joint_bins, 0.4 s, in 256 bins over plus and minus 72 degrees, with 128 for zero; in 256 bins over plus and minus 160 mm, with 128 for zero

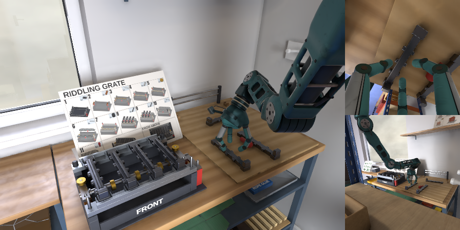R joints 12 20 73 37 -110 70, 465 -16 56, 0 0 -100, 28 -96 0, 51, tips 0 -34 153, 29 17 152, -29 17 152. Torso joints 780. Base. Camera -205 324 562, 87 -15 -46, -18 -98 -1

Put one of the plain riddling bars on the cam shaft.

128 128 124 127 133 125 89 128 128 128 128 128 128 128 128 128 128 128 128 128
